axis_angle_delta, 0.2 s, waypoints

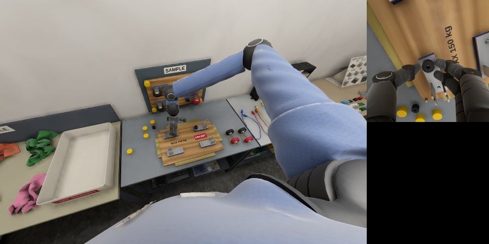R 659 -73 70, 1 -1 -100, -93 37 -1, 28, tips 0 -26 176, 15 24 178, -15 25 178. Camera 131 -21 865, 59 -13 -79, -22 -98 0

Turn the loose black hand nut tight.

position: 0.0 0.1 0.0; rotation: 0.00 0.00 1.00 24.5; thumb: 0.0 0.0 0.0; index: 0.0 -0.1 0.0; middle: 0.0 0.1 0.0
